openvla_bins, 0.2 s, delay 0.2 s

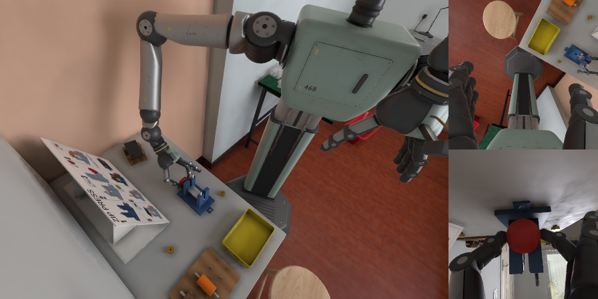R -175 131 881, 48 84 24, 64 -53 56, 41, tips 0 -30 144, 23 87 142, 0 29 146, -23 78 145. L 280 13 414, -12 64 76, -95 -29 9, 126, tips 0 76 145, 23 -74 147, 0 -74 147, -23 -74 147. Base. Camera 1560, 13 -64 -75

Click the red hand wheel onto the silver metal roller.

129 128 128 128 128 128 90 128 128 128 128 128 128 128 129 127 128 128 128 128 128 128 128 128 128 255 128 128 128 128 128 128 128 128 128 128 128 128 128 128 128
